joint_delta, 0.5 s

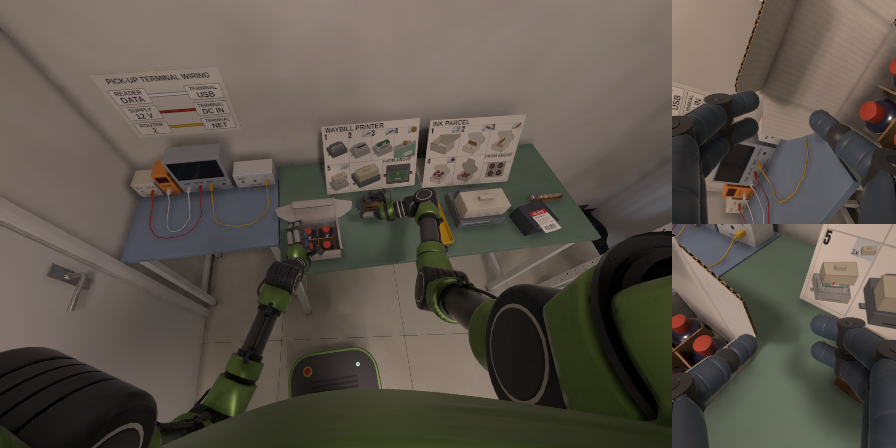R joints 17 20 58 66 -97 3, 654 -188 170, 66 58 -48, 66 -75 1, 40, tips 0 -29 145, 12 28 147, -12 28 147. L joints -26 -14 107 -1 -51 32, 541 51 219, 97 -9 -21, -23 -33 -92, 38, tips 0 28 145, 12 -27 146, -12 -27 146. Torso joints 831. Base. Camera 101 -10 972, 51 -7 -86, -13 -99 0

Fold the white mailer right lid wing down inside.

R500500500500500500501t500500501i500500500m500500500 L705543471842352282502t500501500i500499500m500500499 B500500500
